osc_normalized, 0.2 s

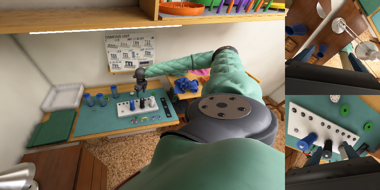R 597 -485 172, -1 0 -100, 16 -99 -1, 67. L 469 495 514, 0 0 -100, 0 -100 0, 110. Base. Head -43 46. Camera 115 -54 836, 50 -47 -72, -68 -73 0

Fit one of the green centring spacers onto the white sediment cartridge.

[0.219, -0.124, -0.113, -0.009, -0.011, -0.001, -0.23, 0.008, -0.001, -0.002, 0.000, 0.000, 0.000, -1.00, 0.000, 0.000, 0.000, 0.000, 0.000]
